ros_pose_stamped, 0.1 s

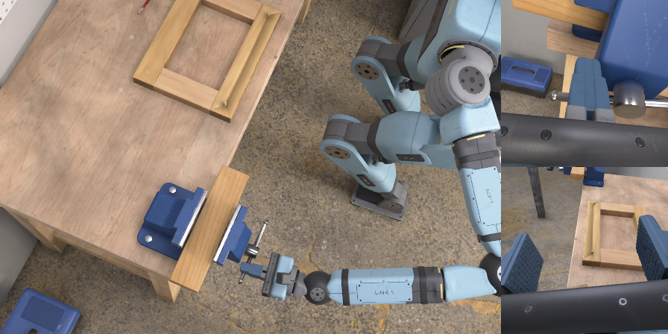R 517 -80 311, -6 99 -8, 96 8 26, 94. L 331 816 58, 98 13 -13, 13 -99 1, 0. Camera 342 1084 1442, 5 -34 -94, -92 -39 9
right_pose: {position: {x: 0.5167, y: -0.0801, z: 0.3111}, orientation: {x: -0.429, y: -0.598, z: -0.524, w: 0.430}}
right_gripper: {position: 0.0940}
left_pose: {position: {x: 0.3312, y: 0.8158, z: 0.0582}, orientation: {x: -0.750, y: -0.051, z: -0.658, w: 0.041}}
left_gripper: {position: 0.0000}

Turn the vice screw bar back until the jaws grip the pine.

right_pose: {position: {x: 0.5171, y: -0.0788, z: 0.3109}, orientation: {x: -0.429, y: -0.598, z: -0.523, w: 0.430}}
left_pose: {position: {x: 0.3276, y: 0.8067, z: 0.0131}, orientation: {x: -0.754, y: -0.054, z: -0.653, w: 0.047}}
left_gripper: {position: 0.0001}
